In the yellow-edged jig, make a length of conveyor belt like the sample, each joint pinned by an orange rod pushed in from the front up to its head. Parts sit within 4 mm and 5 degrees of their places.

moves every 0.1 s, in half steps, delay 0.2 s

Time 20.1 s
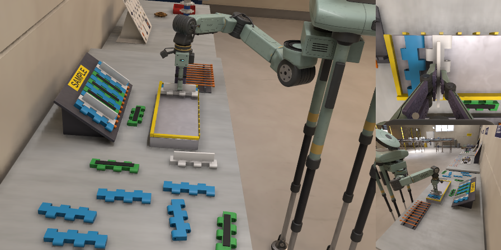C528 R506672657500600500496500400005e568625722

R499500536
R498500532
R498500518
hold
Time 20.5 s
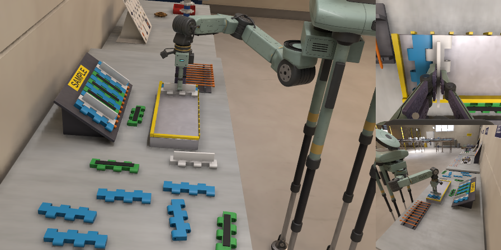C528 R507673663500600499497499400005e571626725

hold
R498500500502502500510
hold
hold
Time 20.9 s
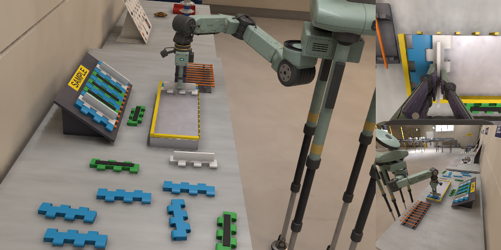C528 R507674665500600500497500400005e572627726

hold
hold
hold
R500490500
R500478500
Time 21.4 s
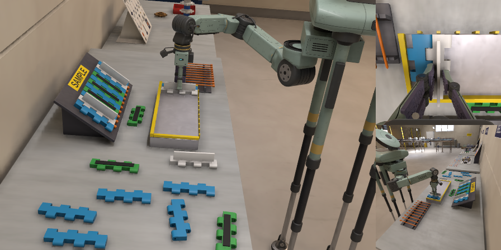C528 R506674665500600500497500400016e572626725

R500466500
R500460500
R500464500
R500474500
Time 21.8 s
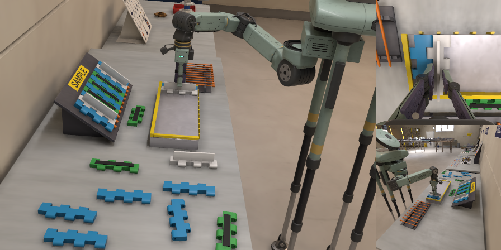C528 R506669665500600500497500400016e572624725

R500486500
hold
hold
hold
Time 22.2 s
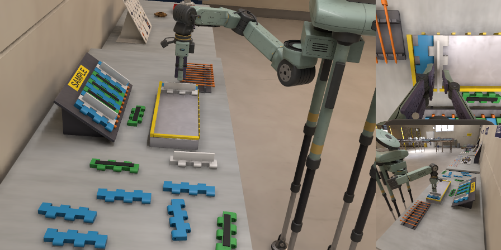C528 R506663665500600500497500400016e572621724

B500501500
B500503501
B501507502
B501511502
B502514503
